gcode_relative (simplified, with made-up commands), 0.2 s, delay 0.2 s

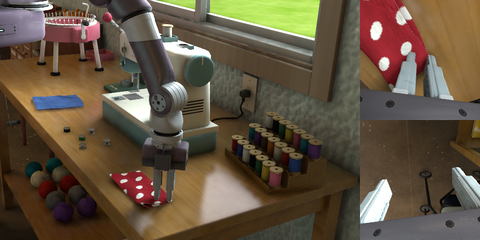R 404 -100 1009, 0 0 -100, 0 100 0, 94. L 495 290 766, -1 -1 -100, 75 66 -2, 17. Camera 1231 -336 1299, -70 63 -35, 66 75 4

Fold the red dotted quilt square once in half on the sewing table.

T1 G91 G1 X-0.5 Y0.0 Z0.2
T2 G91 G1 X3.7 Y3.5 Z13.0 A0.4 B-0.4 C0.0 S27.8
